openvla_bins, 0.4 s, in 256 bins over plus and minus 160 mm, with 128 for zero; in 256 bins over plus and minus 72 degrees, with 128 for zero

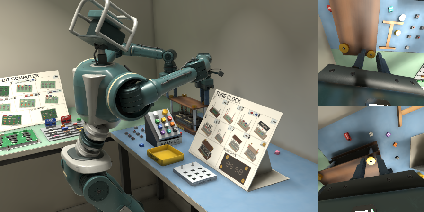R 225 -23 2004, 5 96 28, 35 25 -90, 32. L 65 -59 2150, 5 96 29, -96 12 -26, 32. Base. Camera 1512, -5 -96 -28

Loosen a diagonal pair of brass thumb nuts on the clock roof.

128 128 128 132 209 152 74 128 128 128 132 208 152 75 128 128 128
